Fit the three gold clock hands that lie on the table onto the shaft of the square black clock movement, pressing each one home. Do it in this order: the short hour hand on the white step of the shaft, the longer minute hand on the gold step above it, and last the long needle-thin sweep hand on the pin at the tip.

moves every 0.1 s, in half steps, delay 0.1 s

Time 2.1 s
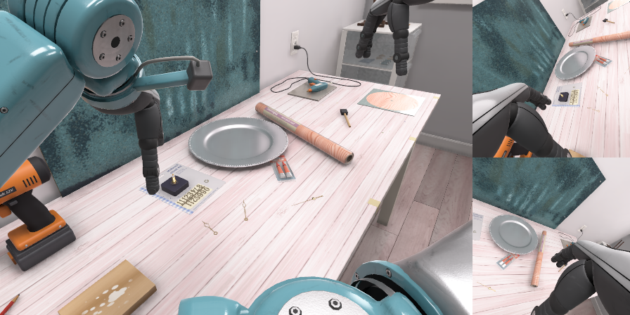C534 R564541387500600500481500598096t515488623i521606624m504606625e639515355 L470559338500600500519500402096t515512623i521394624m504394625e436551267

hold
Lm500502500
Li498500500m500519499
Li496500500m500544485
Li495500500m501556462
Li496500500m502543456
Lm502520467
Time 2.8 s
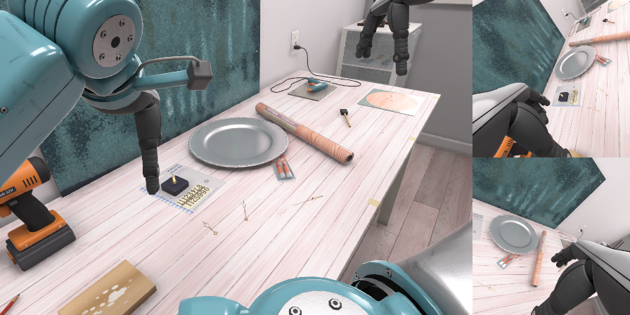C534 R564541387500600500481500598096t515488623i521606624m504606625e639515355 L470559338500600500519500402077t515512623i517394624m505446602e436551267

hold
Lm500502493
Li500503501m500500495
L501508506501506498500t500494501i500511501
L502522511499518497500t500489502i500516500
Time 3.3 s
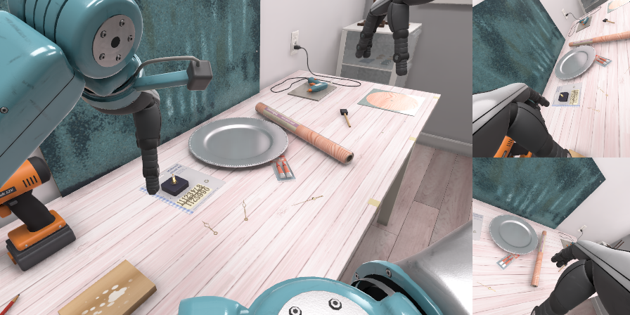C534 R564541387500600500481500598096t515488623i521606624m504606625e639515355 L470559338500600500519500402071t515512623i516395624m506457576e436551267

L505540522499526494500t500488501i500514496
L508558536499530494500t500489500i500512489
L511574545499532494500t500490494i501512484
L512586551500532493500t500489488i501511487
L513592554500534493500t501488483i501510492
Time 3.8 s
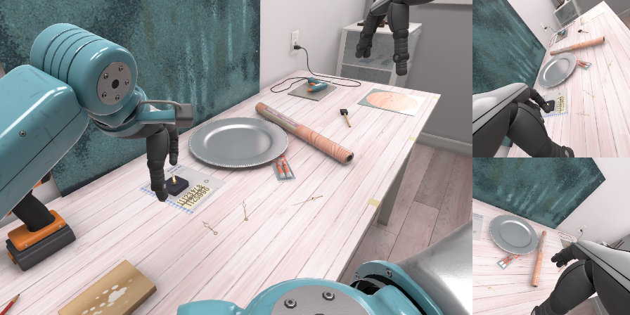C534 R564541387500600500481500598096t515488623i521606624m504606625e639515355 L472571345504600498497498400044t515496624i516419615m506456574e436553264

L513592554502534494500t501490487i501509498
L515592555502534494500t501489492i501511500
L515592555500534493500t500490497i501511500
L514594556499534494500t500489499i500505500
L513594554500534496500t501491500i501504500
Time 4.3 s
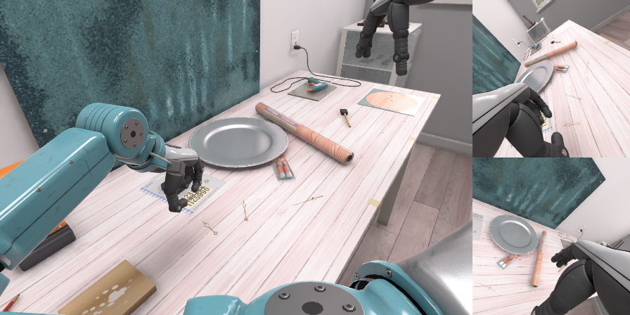C534 R564541387500600500481500598096t515488623i521606624m504606625e639515355 L476596359510599496466499406019t517479607i518435608m506456574e436560273

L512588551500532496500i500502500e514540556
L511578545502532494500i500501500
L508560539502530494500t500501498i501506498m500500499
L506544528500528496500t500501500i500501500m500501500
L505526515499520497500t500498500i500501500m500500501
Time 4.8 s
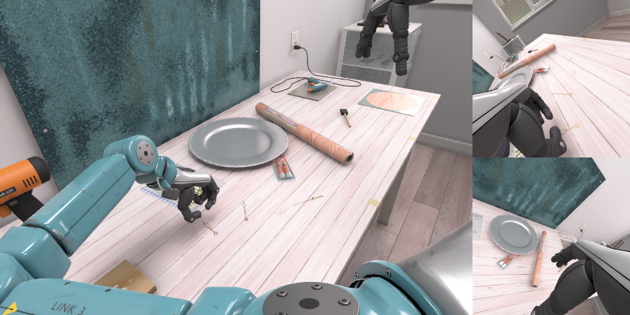C534 R564541387500600500481500598096t515488623i521606624m504606625e639515355 L479619373513599491438502422007t518471606i518440607m506456574e440571289

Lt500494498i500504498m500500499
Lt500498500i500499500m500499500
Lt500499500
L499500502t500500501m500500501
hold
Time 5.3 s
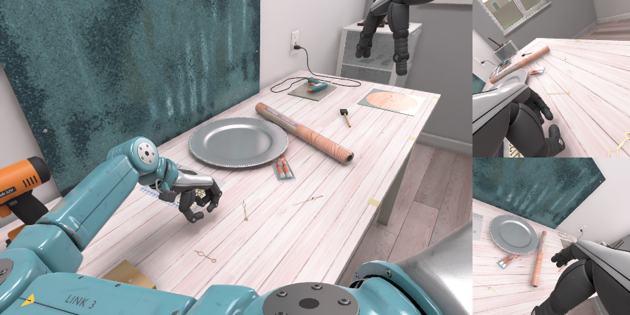C534 R564541387500600500481500598096t515488623i521606624m504606625e639515355 L480621374514599490433502426005t518468606i518440607m506456574e442574293

L502500497
L504502483500494500500
L505504470500488500500
L510506454500486500500
L514510442500484500500
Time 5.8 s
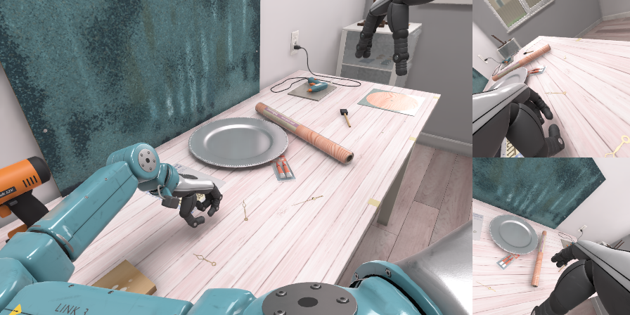C534 R564541387500600500481500598096t515488623i521606624m504606625e639515355 L480621371514599491436502423004t518467606i518439608m506456574e440573289

L515510436500484500500
L515510433500484500500
L515514436500484500500
L514518442500484500500
L508524462498486499500
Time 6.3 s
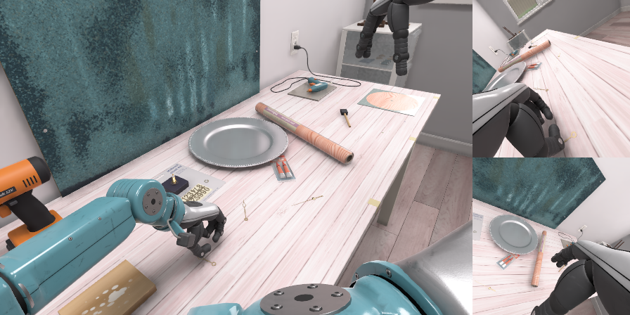C534 R564541387500600500481500598096t515488623i521606624m504606625e639515355 L484625353514599494449502414004t518467606i518439608m506456574e436566272

L504528483499488497500
L499522497500492500500
L500512500
L502508501500500500500
L500508500
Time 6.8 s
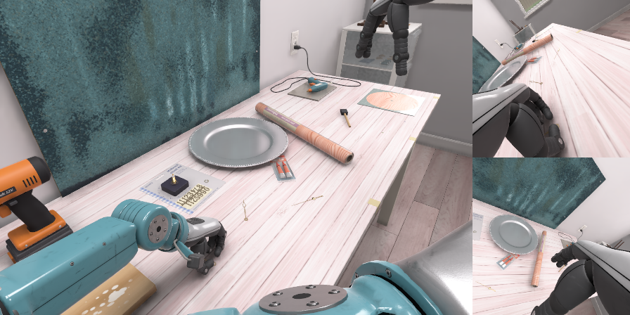C534 R564541387500600500481500598096t515488623i521606624m504606625e639515355 L485629349515599495456502410004t518467606i518439608m506456574e436565268

L500508500
L500510500t500501501
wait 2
L498506499t499502502i499499501
Lt500499502i500502501
L500504500t500496502i500504501
Lt500496501i501505500
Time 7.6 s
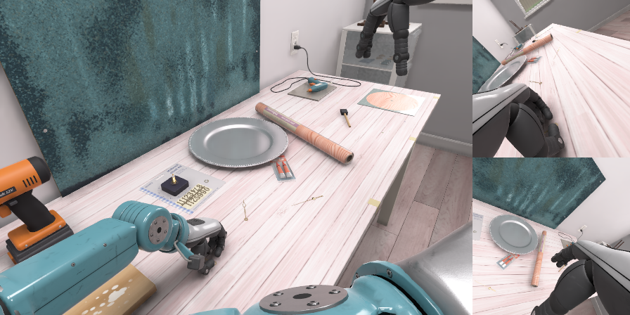C534 R565541387500600500481500598096t515488623i521606624m504606625e639515355 L485630350516599495456502410003t518466605i518439608m506456574e436565268

Li501505500
L498506499i501505500
Li500505500
Lt500499501i499500500
Lt500498501
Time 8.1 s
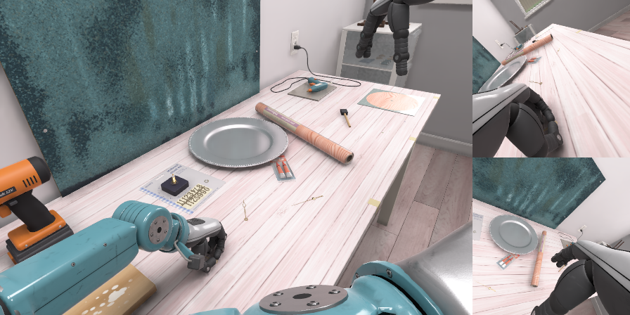C534 R564541387500600500481500598096t515488623i521606624m504606625e639515355 L485630350516599495456503410000t518462606i519446608m506456574e436565268

Lt500497501i500499500
Lt500497501
Lt500501500i500501499
Lt500500499i501504498m500500498
Lt500499499m500500497
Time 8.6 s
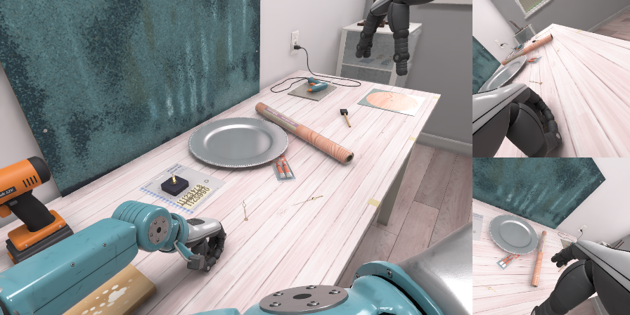C534 R564541387500600500481500598096t515488623i521606624m504606625e639515355 L485630350516599495456503410000t518460606i519444608m506456574e436565268

hold
Lm500500497
Lm500500497
hold
Lm500500497
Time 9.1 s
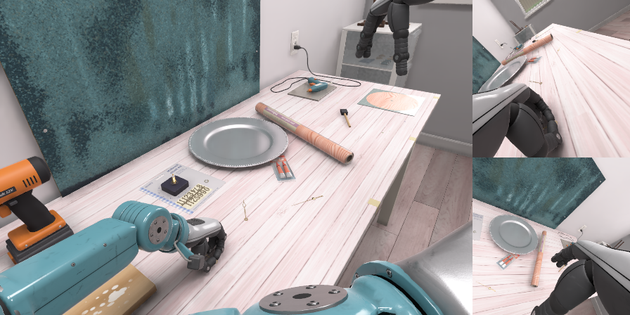C534 R564541387500600500481500598096t515488623i521606624m504606625e639515355 L485630350516599495456503410000t518461605i519445607m506456571e436565268

L498502499
Lm500500497
L500498500
L500494500m500499497
L500490500
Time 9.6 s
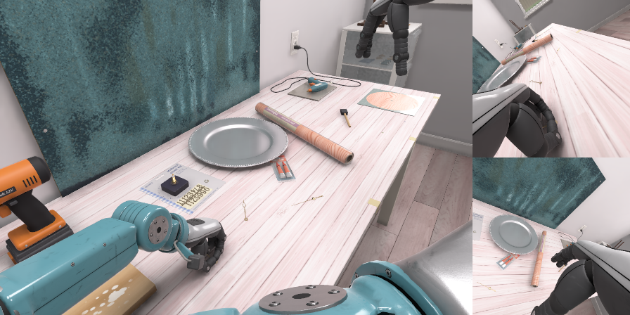C534 R564541387500600500481500598096t515488623i521606624m504606625e639515355 L485630350516599495456502410000t518460605i520447607m506456566e436565268

L499484502t500498499i500502499
L498472503500494500500
L495460511500488500500
L485448531500484500500i500502500
L473446554500484500500
